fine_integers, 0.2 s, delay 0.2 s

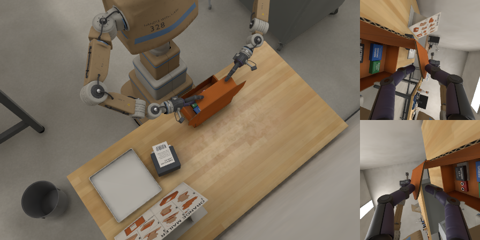R 454 -87 248, 25 94 -24, -23 -18 -96, 20, tips 0 -18 146, 0 18 147. L 454 81 249, 25 -94 -24, 23 -18 96, 20, tips 0 18 146, 0 -18 147. Base. Camera 864 -560 1613, -26 23 -94, 61 79 3
45433,-8717,24799,-17681,3898,-609,1971,0,-1840,14624,0,1791,14651,45446,8122,24901,17657,3926,661,1952,0,1830,14582,0,-1781,14653,0,0,0

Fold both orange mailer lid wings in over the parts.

45556,-13224,25117,-17526,4578,-17,3327,0,-2600,14621,0,2580,14652,45633,12642,25252,17563,4624,115,3391,0,2501,14586,0,-2574,14657,9,4,0
